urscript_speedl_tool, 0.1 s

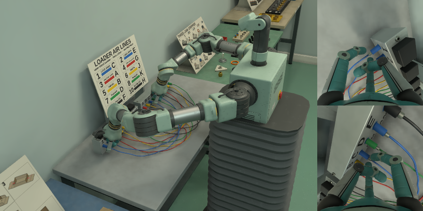R -83 1105 1772, -32 93 17, 82 36 -45, 21, tips 0 28 103, 13 2 142, -13 3 141. L -302 1106 1380, -32 93 17, -81 -36 46, 29, tips 0 -28 102, 17 -9 147, -17 -9 147. Base. Camera 1160, -3 54 84, 100 5 0

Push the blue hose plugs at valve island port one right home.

speedl(in_tool([0.000, 0.000, 0.000, 0.00, 0.00, 0.00]), a=5) # right
rq_move(200) # right
set_thumb([0.000, -0.001, -0.019]) # right
set_index([0.018, 0.040, 0.027]) # right
set_middle([-0.014, 0.029, 0.035]) # right
speedl(in_tool([0.000, 0.000, 0.000, 0.00, 0.00, 0.00]), a=5) # left
rq_move(203) # left
set_thumb([0.000, 0.000, 0.000]) # left
set_index([0.000, 0.000, 0.000]) # left
set_middle([0.000, 0.000, 0.000]) # left
set_base([0.000, 0.000, 0.00])
